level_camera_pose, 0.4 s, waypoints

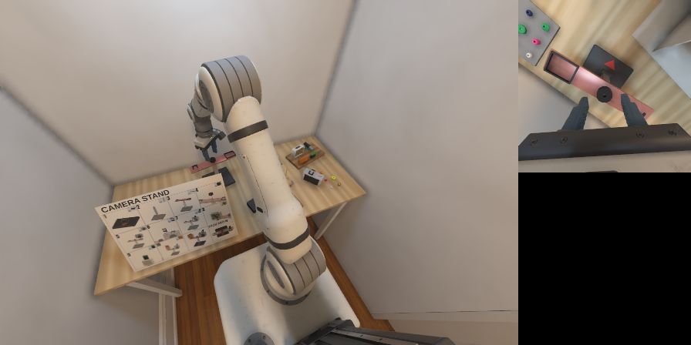R -226 572 588, -2 100 0, -39 0 -92, 52. Base. Camera 774, 0 77 64, 100 0 0
R443643397498600500461500408052 B500500500

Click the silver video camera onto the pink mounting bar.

R457640398498600501491501400063
